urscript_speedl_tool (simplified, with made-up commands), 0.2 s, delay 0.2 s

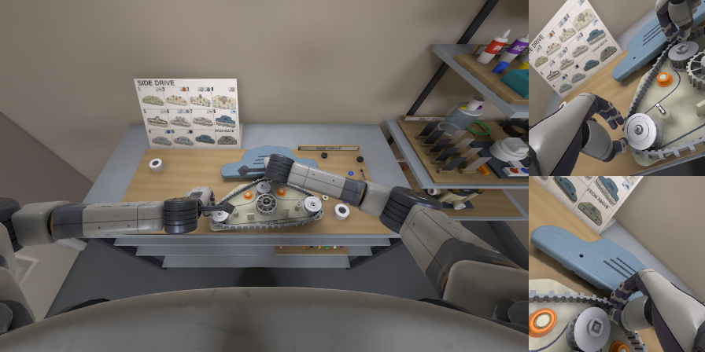R 20 618 430, 0 100 0, -6 0 100, 0, tips 16 38 124, 23 54 126, 8 51 124, -11 43 56, -22 41 51. L -183 597 288, 0 100 0, 11 0 -99, 21, tips 15 -29 124, 23 -65 125, 6 -65 125, -10 -40 66, -22 -39 60. Base. Head 0 54. Camera 677, 0 81 58, 100 0 0

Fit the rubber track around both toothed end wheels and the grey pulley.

right: speedl(in_tool([-0.111, -0.035, 0.005, -0.01, -0.02, 0.42]), a=5)
right: rq_move(255)
right: set_thumb([-0.002, -0.008, 0.005])
right: set_index([0.000, 0.005, 0.003])
right: set_middle([0.001, 0.005, 0.005])
right: set_ring([0.000, 0.000, 0.000])
right: set_little([0.000, 0.000, 0.000])
left: speedl(in_tool([0.000, 0.000, 0.000, 0.00, 0.00, 0.00]), a=5)
left: rq_move(198)
left: set_thumb([0.000, 0.000, 0.000])
left: set_index([0.000, 0.000, 0.000])
left: set_middle([0.000, 0.000, 0.000])
left: set_ring([0.000, 0.000, 0.000])
left: set_little([0.000, 0.000, 0.000])
set_base([0.000, 0.000, 0.00])
set_head([0.00, 0.00])
